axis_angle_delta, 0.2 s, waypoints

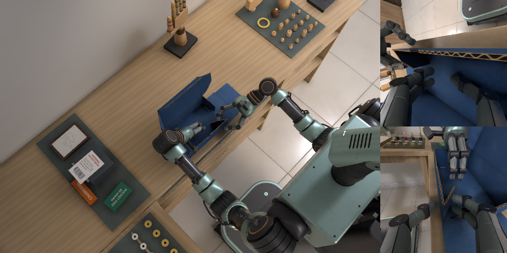R 462 -50 38, 19 83 -52, 98 -15 10, 28, tips 0 -22 144, 12 23 145, -12 23 146. L 514 52 28, -4 -65 -76, 9 75 -65, 29, tips 0 21 143, 12 -25 146, -12 -25 147. Base. Camera 158 432 1402, 27 -26 -93, -71 -71 -1

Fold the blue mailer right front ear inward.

right position: 0.1 0.6 -0.1; rotation: 0.11 -0.07 -0.99 0.5; gripper: 2.3; thumb: 0.0 0.2 0.0; index: 0.0 -0.3 0.1; middle: 0.0 -0.3 0.0
left position: 0.0 0.0 -1.8; rotation: -0.49 0.87 0.05 0.9; gripper: 7.1; thumb: 0.0 4.2 0.3; index: 0.0 -0.1 0.0; middle: 0.0 -0.1 0.0
base: 0.0 0.0 0.0
